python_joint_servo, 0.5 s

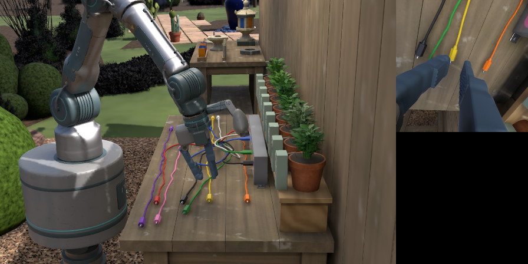R joints 43 24 108 15 39 37, 459 -344 81, 23 0 -97, 97 0 23, 22. Torso joints 106. Base. Camera 425 -1588 610, 0 95 -31, 100 -1 -3
arm.servo_j([0.746, 0.417, 1.892, 0.254, 0.677, 0.637])
arm.gripper.move(0.022)
torso.move(0.106)
base.move(0.000, 0.000, 0.000)

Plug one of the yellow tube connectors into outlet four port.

arm.servo_j([0.762, 0.441, 1.882, 0.248, 0.652, 0.665])
